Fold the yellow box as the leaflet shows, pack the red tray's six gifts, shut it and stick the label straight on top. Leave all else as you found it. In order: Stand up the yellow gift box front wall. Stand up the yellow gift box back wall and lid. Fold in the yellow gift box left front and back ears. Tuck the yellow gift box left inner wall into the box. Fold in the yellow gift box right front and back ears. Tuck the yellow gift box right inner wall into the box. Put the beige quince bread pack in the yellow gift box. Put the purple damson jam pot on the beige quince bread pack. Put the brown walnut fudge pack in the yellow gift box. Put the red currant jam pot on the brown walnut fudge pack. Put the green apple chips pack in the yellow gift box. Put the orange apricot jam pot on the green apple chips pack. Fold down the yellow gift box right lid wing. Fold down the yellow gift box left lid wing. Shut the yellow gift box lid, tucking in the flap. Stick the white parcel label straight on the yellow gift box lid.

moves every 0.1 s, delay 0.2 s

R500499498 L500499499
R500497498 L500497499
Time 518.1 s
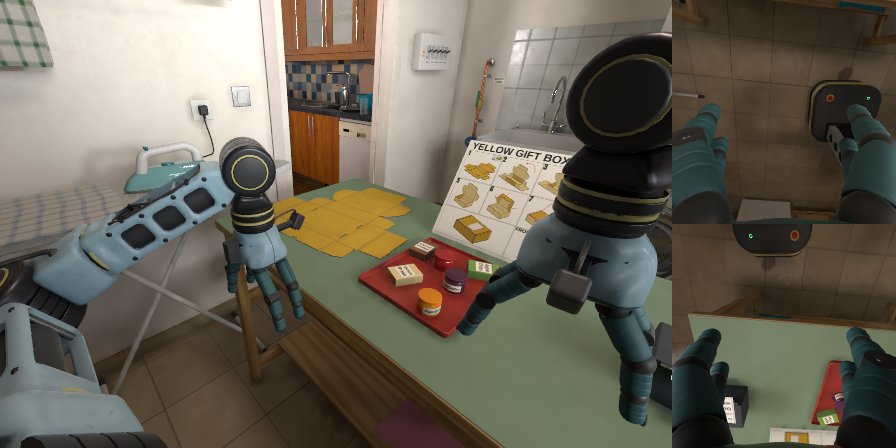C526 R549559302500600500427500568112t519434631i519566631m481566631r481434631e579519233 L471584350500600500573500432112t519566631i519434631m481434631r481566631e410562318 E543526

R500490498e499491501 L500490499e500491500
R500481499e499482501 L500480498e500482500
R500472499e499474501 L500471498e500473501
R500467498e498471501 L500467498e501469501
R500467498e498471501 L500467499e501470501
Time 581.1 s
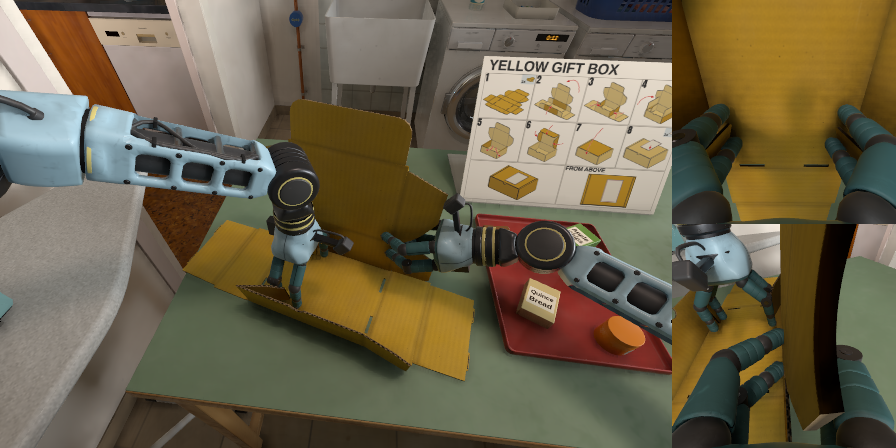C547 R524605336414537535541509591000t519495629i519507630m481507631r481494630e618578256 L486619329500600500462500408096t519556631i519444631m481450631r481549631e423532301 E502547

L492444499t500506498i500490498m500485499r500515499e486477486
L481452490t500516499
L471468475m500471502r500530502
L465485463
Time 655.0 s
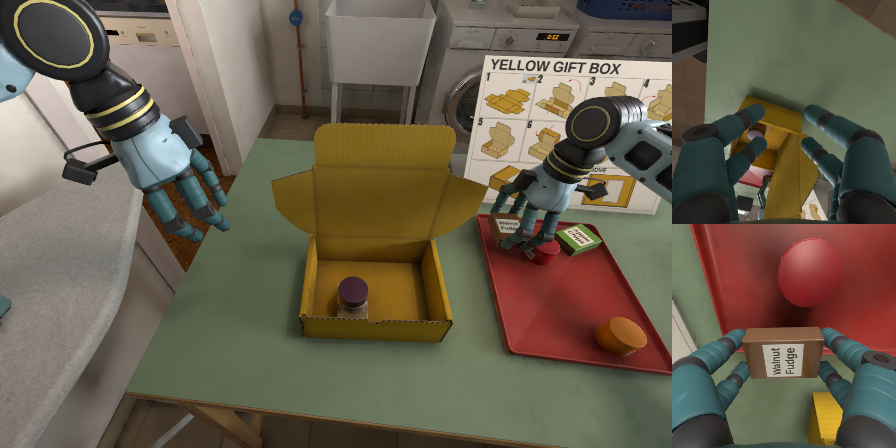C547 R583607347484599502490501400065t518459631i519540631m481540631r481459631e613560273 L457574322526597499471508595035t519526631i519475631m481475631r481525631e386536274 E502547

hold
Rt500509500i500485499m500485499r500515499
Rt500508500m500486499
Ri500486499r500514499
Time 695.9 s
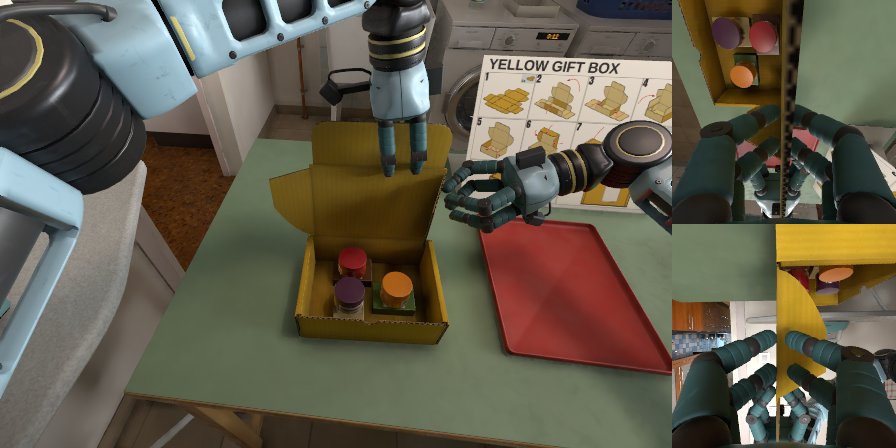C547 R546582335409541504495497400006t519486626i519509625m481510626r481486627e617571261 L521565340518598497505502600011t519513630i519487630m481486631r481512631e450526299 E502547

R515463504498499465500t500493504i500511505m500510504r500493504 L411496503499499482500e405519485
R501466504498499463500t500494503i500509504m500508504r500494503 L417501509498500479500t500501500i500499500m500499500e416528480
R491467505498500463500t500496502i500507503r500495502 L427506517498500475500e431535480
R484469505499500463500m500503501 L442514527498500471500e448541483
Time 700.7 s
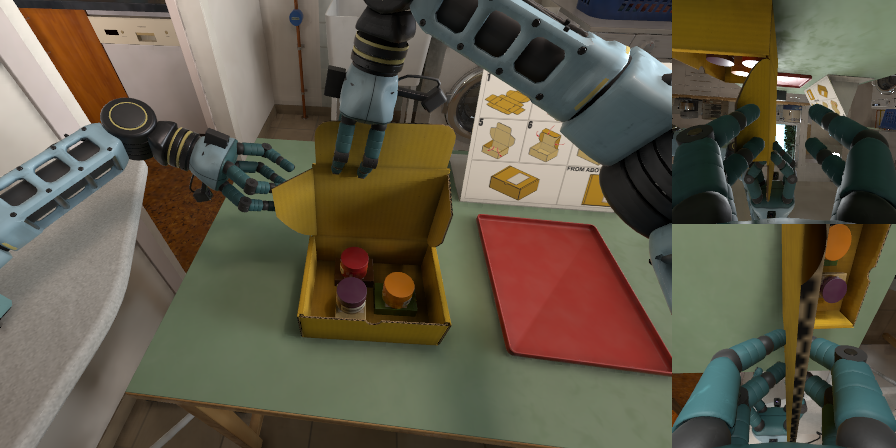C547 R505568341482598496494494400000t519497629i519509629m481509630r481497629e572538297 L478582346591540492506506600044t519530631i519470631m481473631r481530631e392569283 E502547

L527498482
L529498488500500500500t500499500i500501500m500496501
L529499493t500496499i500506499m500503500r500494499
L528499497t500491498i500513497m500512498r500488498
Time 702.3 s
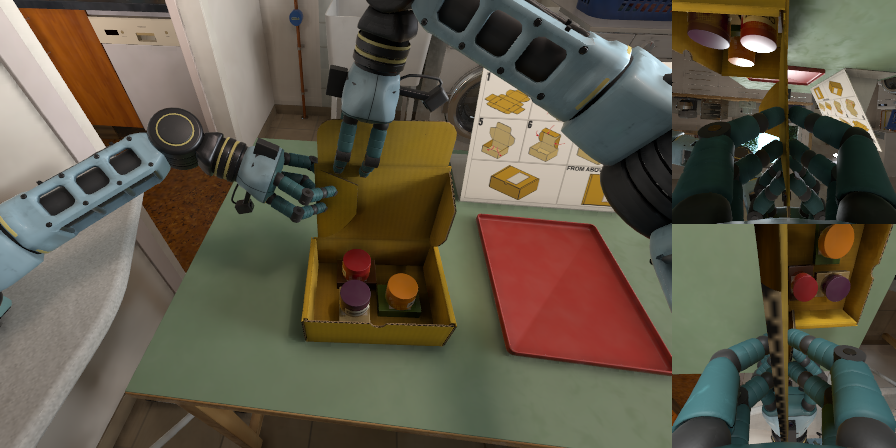C547 R506568341482598495494494400000t519496629i519508629m481509630r481496629e572538297 L497582340591540492506506600000t519510626i519494625m481493625r481510626e397570287 E502547

hold
hold
Li500512494
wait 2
R497499498t500509495i500485492m500482490r500516491
R497497498t500499500i500499500m500499500r500499500 L503500500
R497495499t500498500i500502500m500502500r500498500
R498490499500500500500t500497500i500504500m500504500r500497500 L503501500
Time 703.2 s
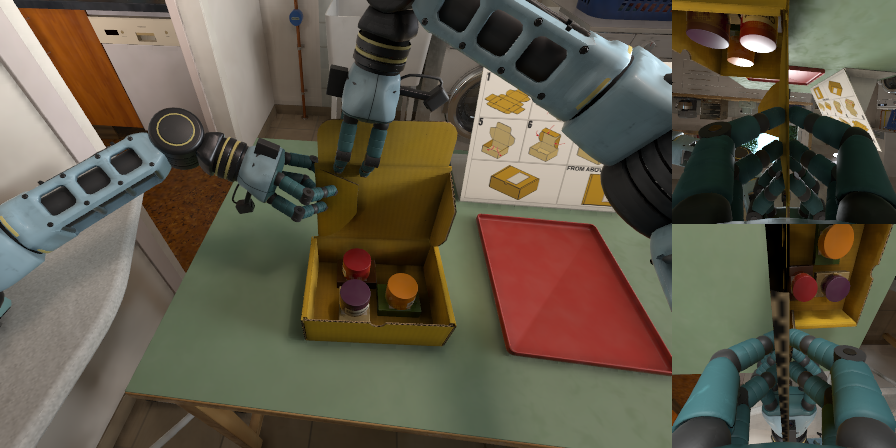C547 R506568341482598495494494400000t519496629i519509629m481509630r481496629e572538297 L497582340591540492506506600000t519510626i519495624m481493625r481510626e397570287 E502547

R502475500500500497500t500489500i500511500m500511500r500488500
R506458500500500494500t500476501i500525501m500523500r500472500 Li500511494
R509445501499499491500t500478501i500519501m500519500r500476500e469460489
R512441501499499490500t500486501i500512501m500512500r500485500e463451484 L501501498501500500500
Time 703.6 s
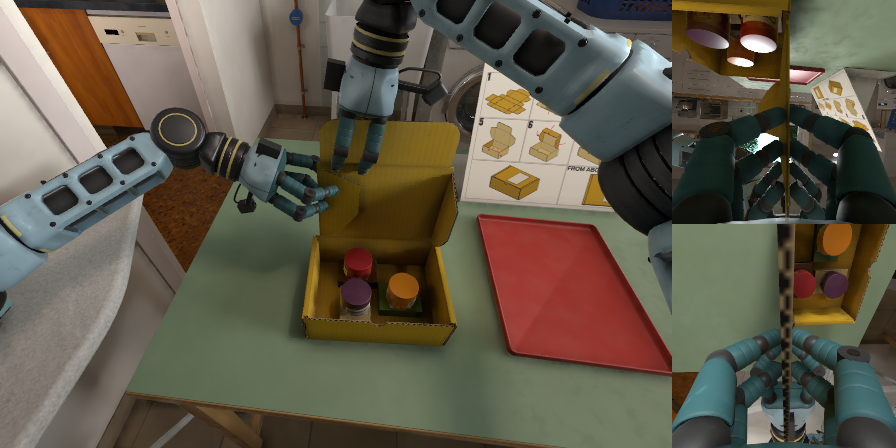C547 R506565342483598495494494400007t519490629i519513630m481514631r481491630e570537297 L497582340591540492506506600000t519510626i519495624m481493625r481510626e397570287 E502547

R512453501500499489500e465459484 L501501495505500500500
R511470499501500490500e475474488 L501502491510500500500
R509488494506500493500e501485493 L501502486516500500500t500494498
R508501489512500495500e527488493 L500503482520500500500
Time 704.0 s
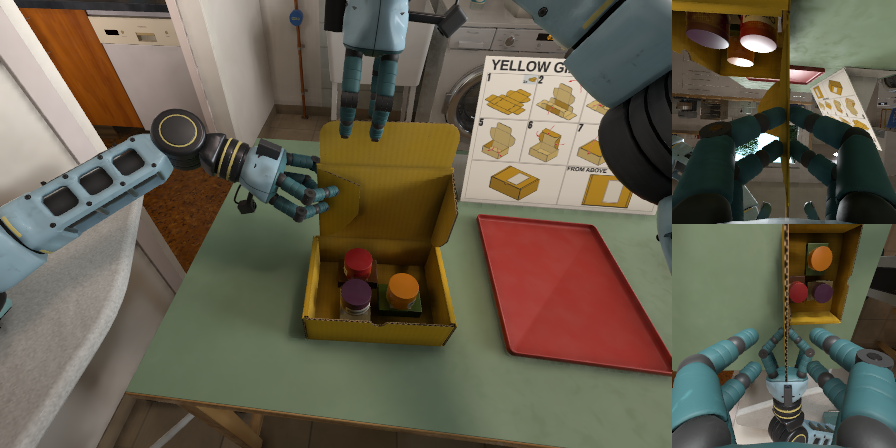C547 R509548342493600494494493400046t519469631i519531631m481531631r481469630e560524294 L497582340591540493506504600000t519510626i519495624m481493625r481510626e397570287 E502547

R507516484523500497500e552490490 L500504482521500499500m500516491r500482491
R504525479531500498500 L501505484519500499500
R501526472522500499500 L501505488515501499500t500494497
R500521468506500501500 L501504491511501500500r500481490
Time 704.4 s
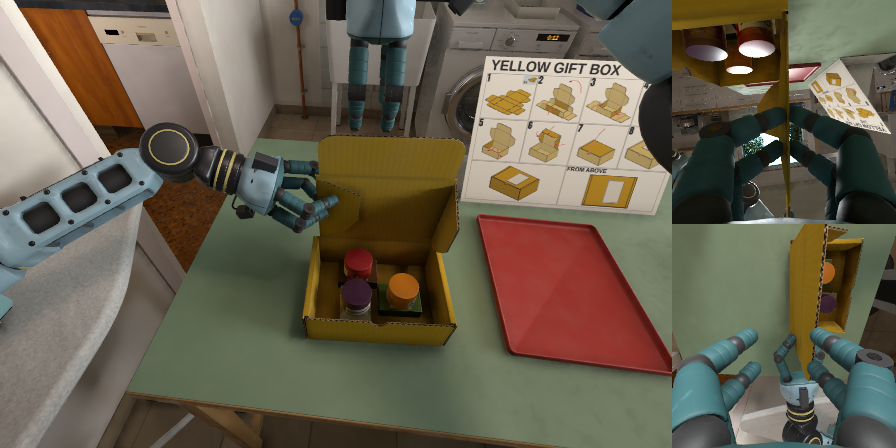C547 R511547341500600505494505400047t519469631i519532631m481532631r481468630e565519291 L497582335592540501506485599000t519510626i519495624m481494625r481510626e392571282 E502547

R499519468491500502500 L501504494507500500500
R499521471483500502500 L501503497505500500500r500482490
R500526475480500501500e500513507 L501503498504500500500m500517490
R500529478479499501500i500502500m500502500e499516509 Lr500484491
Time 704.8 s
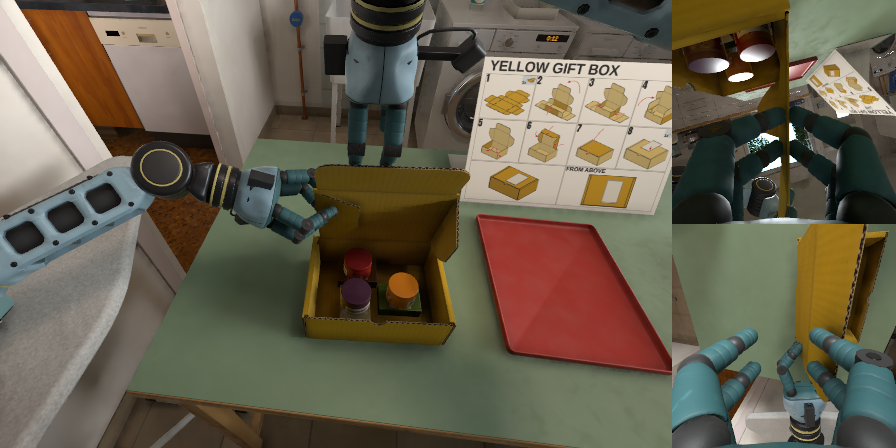C547 R511554333501598521493521402046t519469631i519531631m481531631r481468630e577519289 L497583332592538506506472596000t519510626i519495624m481493626r481510626e389571279 E502547

R501532483479499501500e498519510 L500501498503500500500i500509495m500519489r500485492
R502534488480499501500i500504501m500505501e498521511 L500500498503499500500m500520488r500486492
R507535493482500501500i500505501m500506501 L500500498504499500500m500521488
R512533495486500501500i500505501m500506501 L500500497505499500500
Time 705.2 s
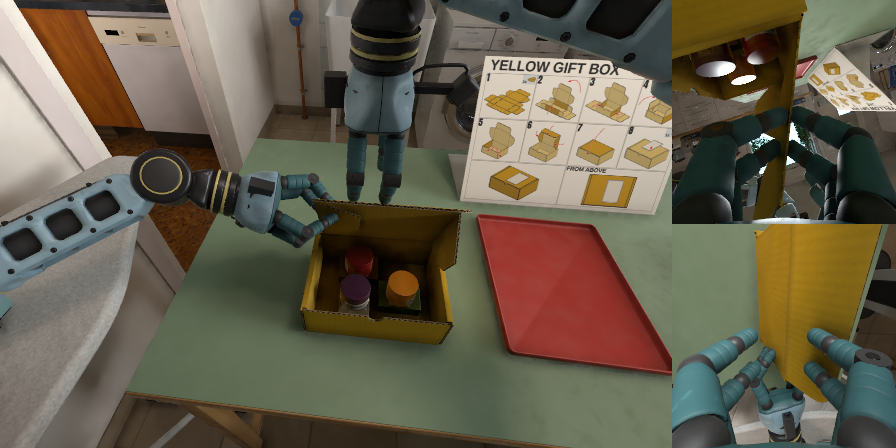C547 R510562325499600499494499400044t519469631i519529630m481528630r481468630e577524291 L497584331592538507507468594000t519512626i519496624m481491626r481508626e389572278 E502547

R514529496m500506501 L499501496506499500500
R513526495498500500500m500502501 L499501494507499500500
R510521495504500500500m500499500 L499502493508499500500
R507517494507500500500i500499500 L500502493508500500500t500494497i500507496m500515492r500489494
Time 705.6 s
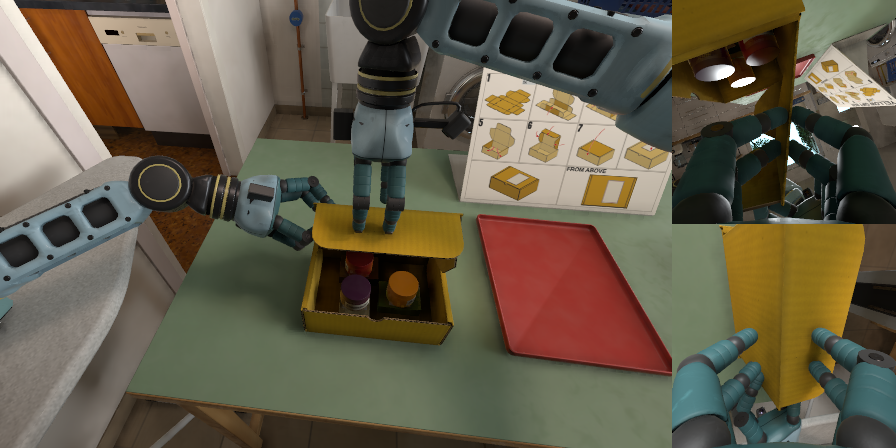C547 R513572322498598482494481402050t519469631i519534631m481534631r481468630e579530293 L497585330592537509506462592000t519512626i519496624m481491626r481508626e388572276 E502547

R504511496i500498500m500496499 L500500495506500500500t500498499i500502499m500505498r500496498
Ri500496500 L500498498t500501500i500499500m500499500r500501500
Rm500496500 L499497499501499502500t500503500i500497500m500496500r500502500
Ri500496500m500496500 L497497498501497504500m500497500r500502500
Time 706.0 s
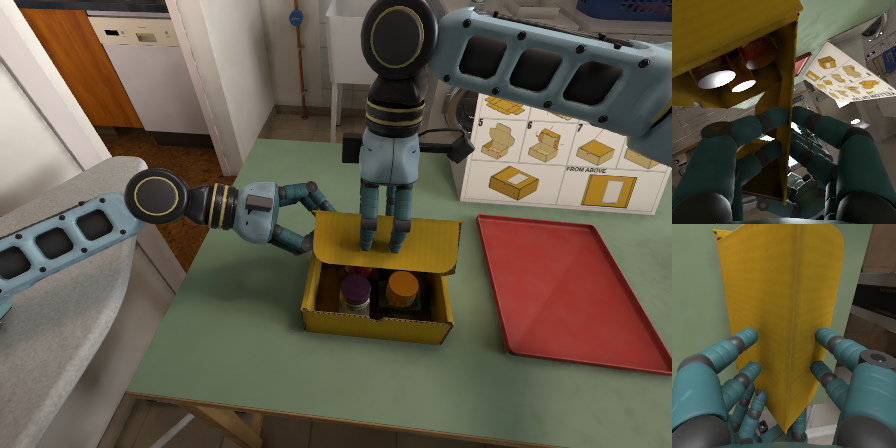C547 R515578321498599486493485401051t519469631i519536631m481534631r481468630e583532293 L497586329593536512506454589000t519512627i519496624m481492626r481509626e386572274 E502547

Ri500496500 L492498496501495509500
Ri500496500 L486499494501493513500t500499500
Ri500496500 L476499494501491517500t500499500
L467499494501490520500
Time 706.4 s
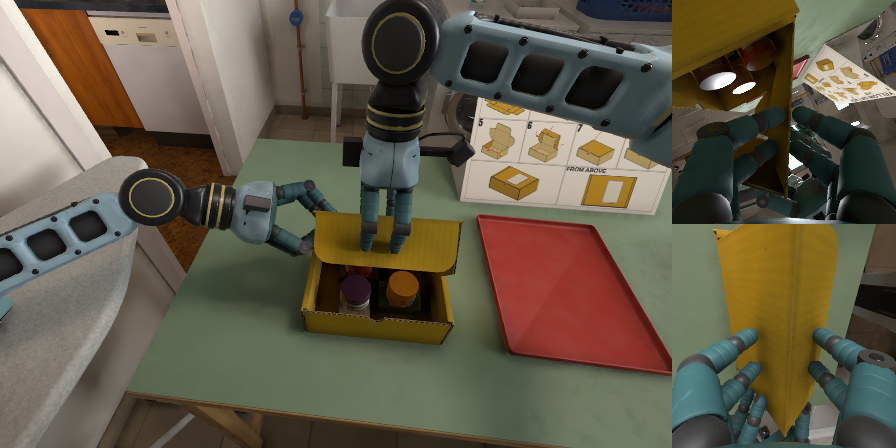C547 R515578321498599486493486401049t519469631i519534631m481532631r481468630e583532293 L496585328591539515505453588005t519515627i519493625m481486627r481512627e385570274 E502547

Ri500496500 L455498496501489521500m500503499
Ri500495500 L450497497501489521500r500495498
L460497499500492516500t500503502i500493503m500497502r500501501
Ri500495500 Lt500506503i500489505m500493504r500506503
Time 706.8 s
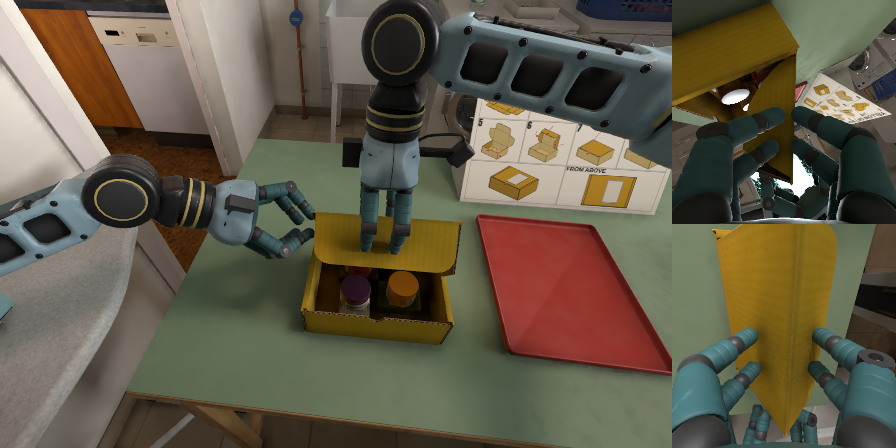C547 R515578321498599486493486401049t519469631i519533631m481532631r481468630e583532293 L486585327579556525505453588005t519514627i519493625m481488626r481514627e381563269 E502547

Lt500507503i500488505m500491504r500508504
Lt500505502i500490504m500492503r500508503
Rm500499501 Lt500503502
Lt500502501i500496501m500497501
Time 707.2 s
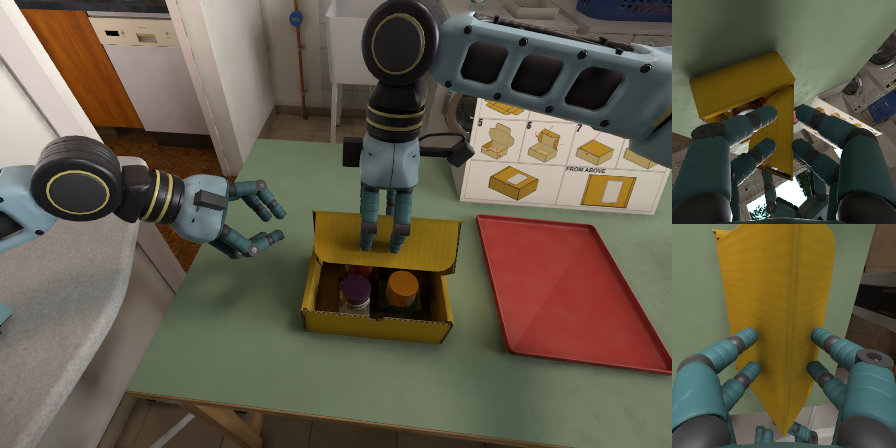C547 R515578321498599486493486401047t519469631i519532631m481531631r481468630e583533293 L475585327569565530505453588018t519519629i519484629m481483629r481517629e378559264 E502547

Lr500502501e499494500
Lt500501500m500499500e498487500
Li500499500m500499500e498483499
Re500500500 Le499481498
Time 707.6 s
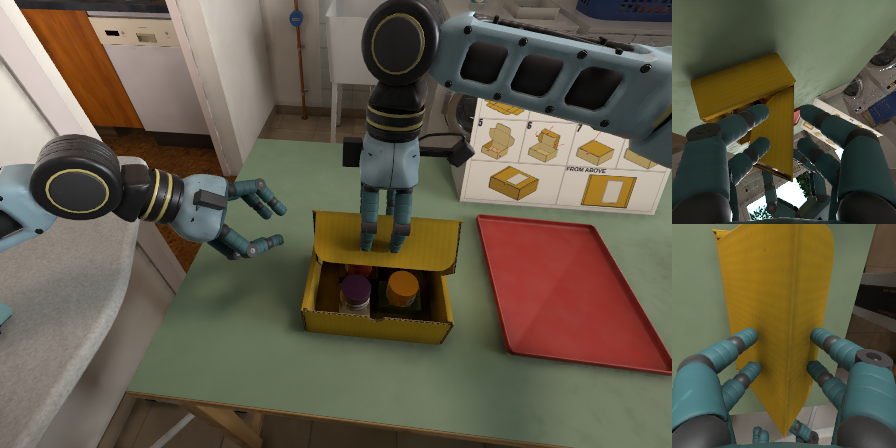C547 R515578321498599486493486401047t519469631i519532631m481531632r481468630e583533293 L475585327569566530506454588028t519522631i519478631m481478631r481522631e378559264 E502547

Rm500500499e500500500 Le499480499
Le500479498
Le501478499
Le501479499
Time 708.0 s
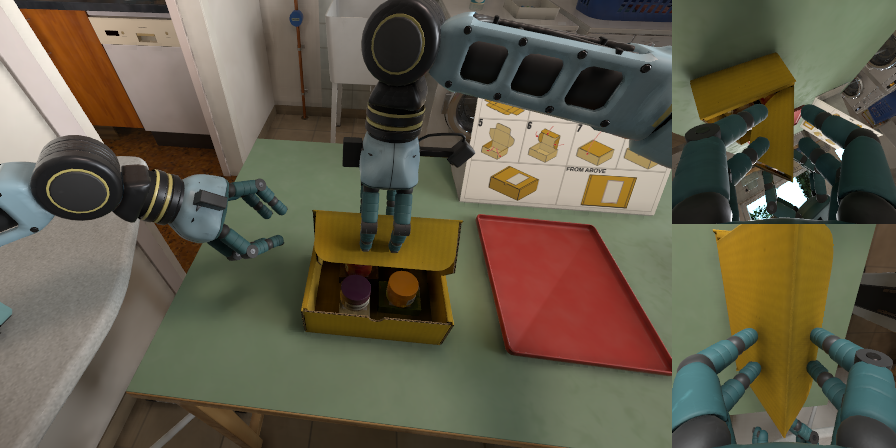C547 R515578321498599486493486401047t519469631i519531631m481531632r481468630e583532293 L475585327569566530506454588029t519523631i519477631m481477631r481523631e378553263 E502547

Le502477499
Ri500497499m500501500 Le502478499
Le504474499
Le505473499
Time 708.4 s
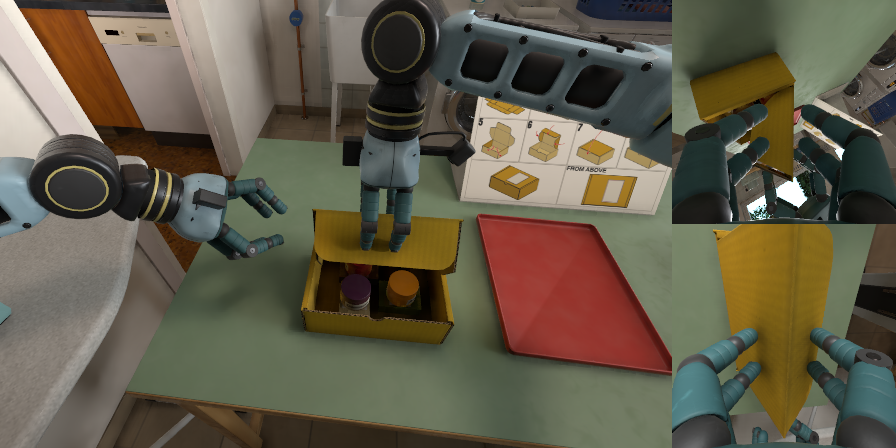C547 R515578321498599486493486401047t519469631i519531631m481531631r481468630e583532293 L475584327569566530506454588029t519523631i519477631m481477631r481523631e378546263 E502547

Ri500498500 Le507469499
Le508467498
Le508471499
Ri500498500
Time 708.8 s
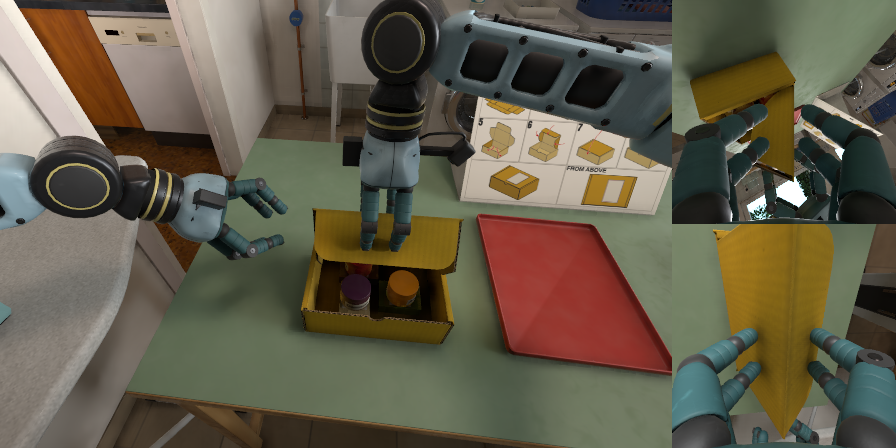C547 R515578321498599486493486401046t519469631i519531631m481532631r481468630e583532293 L476584327569566530506454588029t519523631i519477631m481477631r481523631e379538262 E502547

hold
hold
Ri500499500
Ri500499501
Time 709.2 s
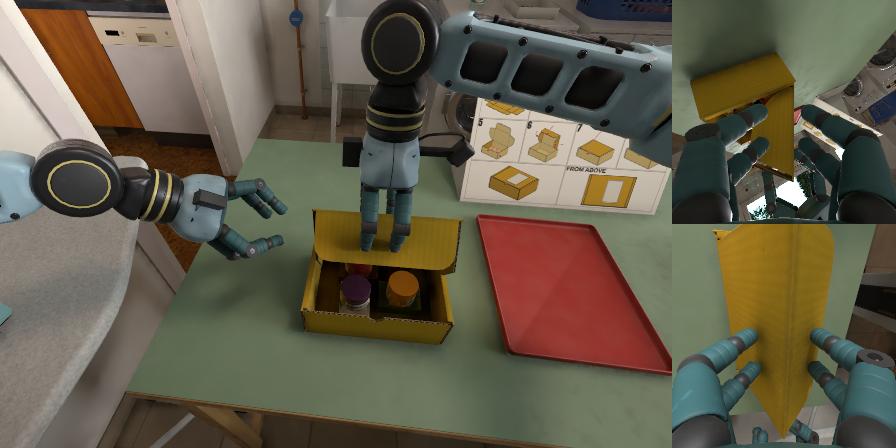C547 R515578321498599486493486401047t519469631i519531631m481532631r481468630e583532293 L475585327569566530505454588029t519523631i519477631m481477631r481523631e381531262 E502547

hold
R503502499503500500500 L498497498497499502500t500502500i500497500m500497500r500503500
R506505498507502499500 L492493496491496505500e499499498
R507509495512503498500 L486489494485494507500t500502500r500502500e499502499
R506512490516503498500 L483486493481492509500e500502501
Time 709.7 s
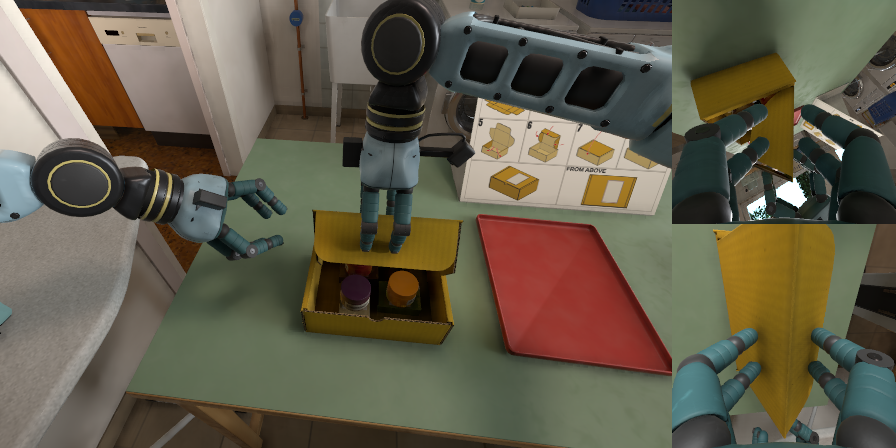C547 R515578321498599487493487401048t519469631i519533631m481533631r481468630e583532293 L475585327569566530506454589030t519523631i519477631m481477631r481523631e381531262 E502547

R503515486519502498500i500497500m500499500 L482485492479491510500e501502504
R501516483520501498500r500500501 L482485493478491511500e503500508
R500517484521500498500 L481485493478491511500e504500510
R500519484521500498500e506492494 L481486493478491511500e506499512
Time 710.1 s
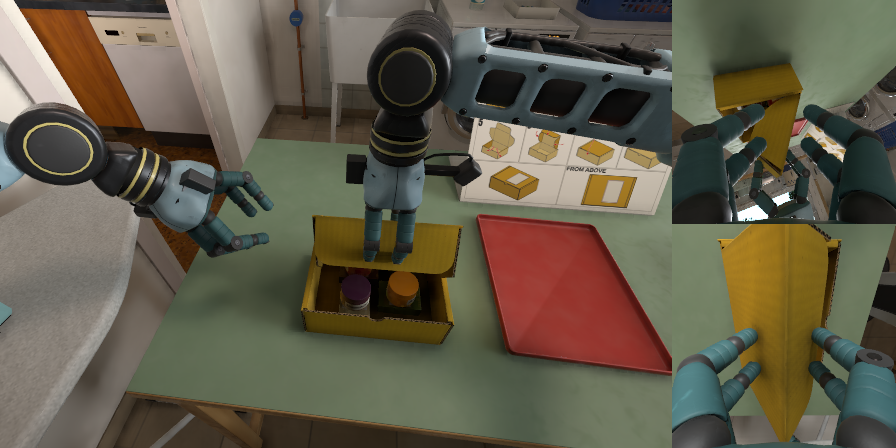C547 R516582319501600502490502400048t519468631i519533632m481533631r481468630e587531290 L470581325561576522502471596035t519525631i519474631m481474631r481525631e381532262 E502547

R500520485521500498500t500499500i500496499e503492495 L481486493478491511500e507497513
R500521486521499499500m500498501e499493497 L481486493478491511500
R500518489518499499500m500497501 L484487494481493509500
R501512493 L490491495487495506500
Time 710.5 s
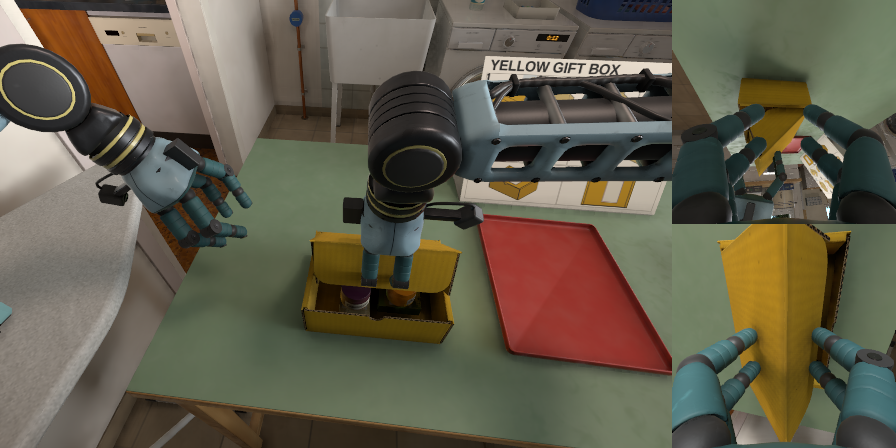C547 R516587314503597524490525404049t519468631i519533631m481533631r481468631e590529288 L463577323550586508493494600035t519525631i519474631m481474631r481525631e382532265 E502547

Ri500496500m500497500r500501499 L496495497
Rt499501500
R501501500501500500500
hold
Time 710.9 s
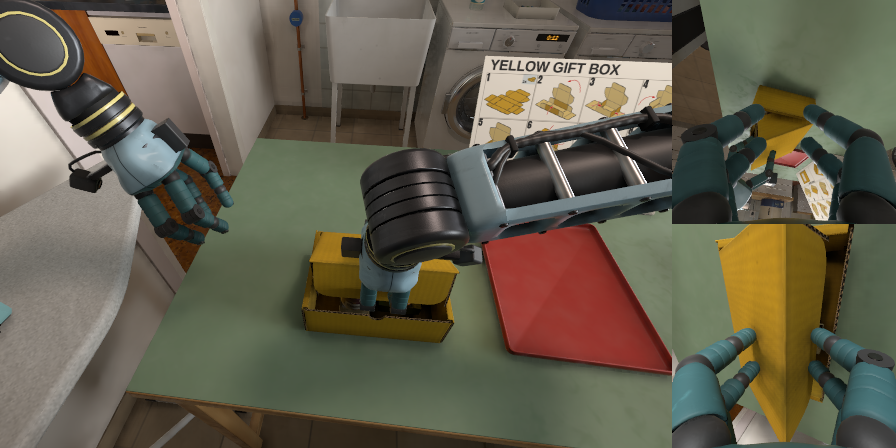C547 R516591311504592539491539408049t519467631i519532631m481533632r481467631e589527288 L459574321543590497487510599035t519525631i519474631m481474631r481525631e384529267 E502547

Rr500502500
hold
Rt500502501m500497499
Rr500503500 L502500500
Rt501502500
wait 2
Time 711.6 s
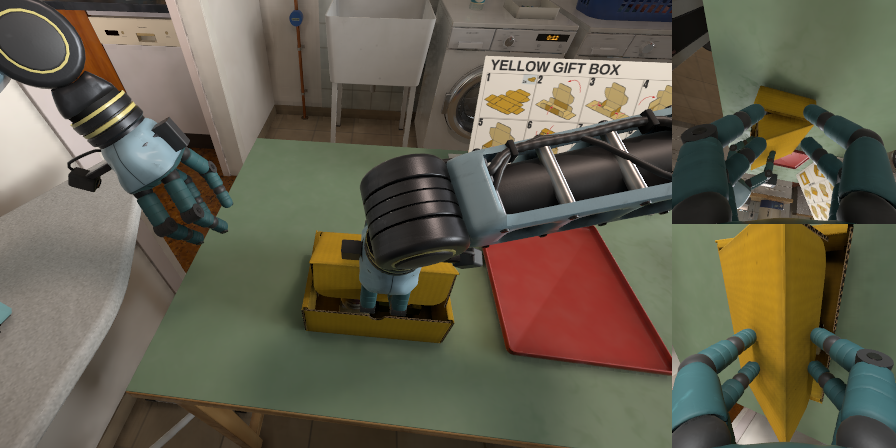C547 R516591311504592539491540409048t518467632i519532631m481532631r481467631e589527288 L459574321542591496486511598035t519525631i519474631m481474631r481525631e384529267 E502547

Rt500502500
Rr500503500
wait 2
R501503499503500500500
R501507497507499499500t500502499
R501510496510499499500r500503500
R501511494511499499500
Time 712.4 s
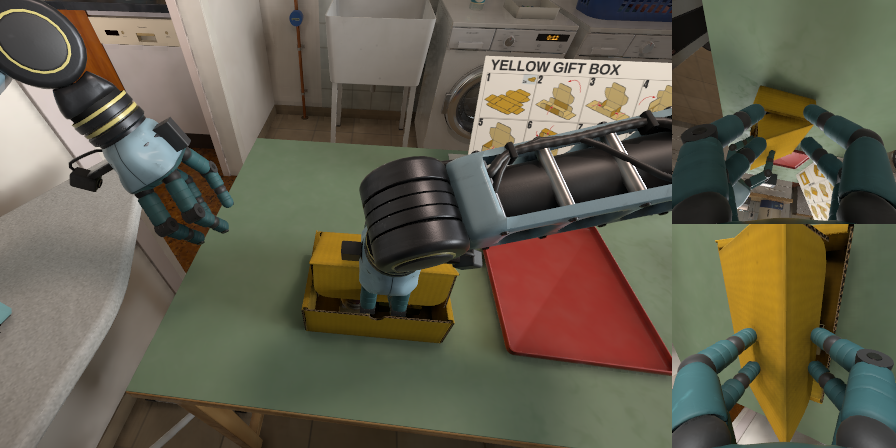C547 R516592311504591541491541409048t519468631i519532631m481532631r481468631e589527288 L459574321542591496486511598035t519525631i519474631m481474631r481525631e384529267 E502547

R501512492512500499500t500502500
R500512489511500499500t500501500i500499500m500499500r500501500
R500510490497500500500t500499500
R501508494480500502500t500499500i500501500m500501500r500501500
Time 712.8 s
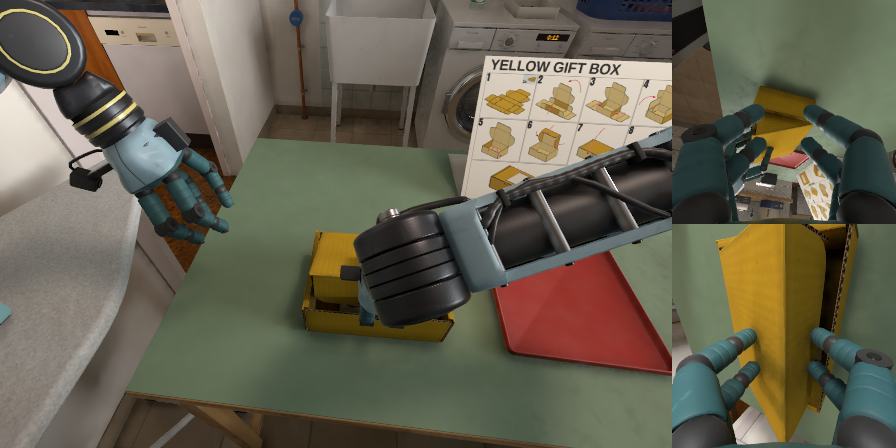C547 R516595309505586552492552415048t519467631i519532631m481532631r481467631e586527289 L459574321542591496486511598035t519525631i519474631m481474631r481525631e384529267 E502547

R501507496468500503500m500501500r500501500
R501507497465500504500t500499500i500502499m500502500r500501500
R501508497467500504500m500503500
R500508497471500504500t500498500i500503500e505516503
